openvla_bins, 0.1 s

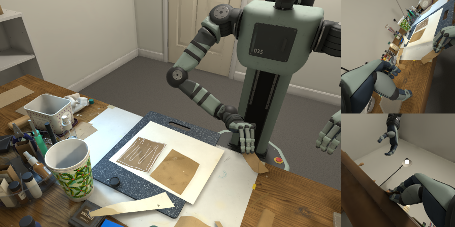R 245 114 737, 5 89 -46, 5 -46 -89, 0, tips 12 30 105, 18 39 104, 3 40 105, -11 38 102. L 393 72 597, -15 84 53, 85 -17 50, 52, tips 13 -7 105, 17 -72 105, 3 -72 105, -11 -72 102. Camera 1307, 1 -80 -60

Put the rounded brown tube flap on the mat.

129 121 121 128 129 127 0 128 128 128 128 128 128 128 128 128 128 128 128 128 128 128 128 128 128 163 128 128 128 128 128 128 128 128 128 128 128 128
